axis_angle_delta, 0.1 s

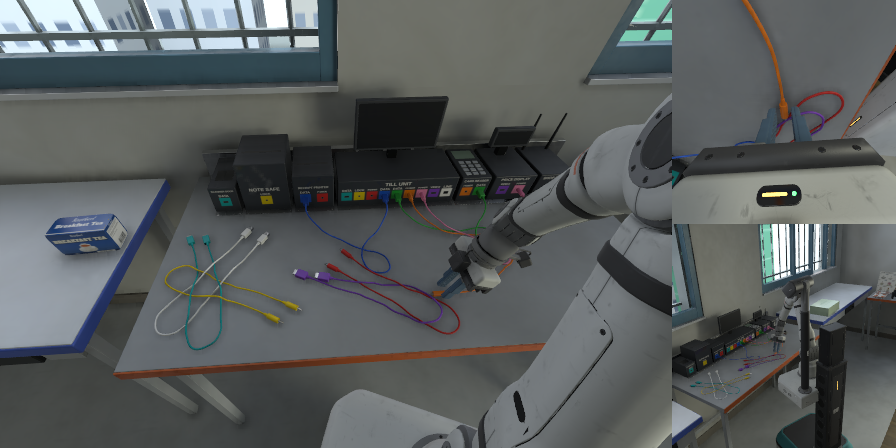R 413 39 29, -13 32 -94, -93 -36 0, 21. Base. Head 17 46. Camera 1 174 603, 66 21 -72, 30 -95 0

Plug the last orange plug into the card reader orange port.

position: 0.0 -0.1 -0.9; rotation: -0.37 -0.82 -0.44 0.2
base: 0.0 0.0 0.0
